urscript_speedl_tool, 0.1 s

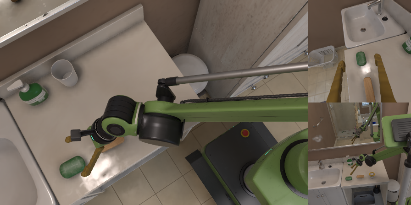R -226 875 68, -56 77 -31, -48 0 88, 96. Camera 1025, 0 97 25, 100 0 0

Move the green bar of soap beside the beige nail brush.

speedl(in_tool([0.001, 0.001, -0.013, 0.00, 0.00, 0.00]), a=5)
rq_move(0)
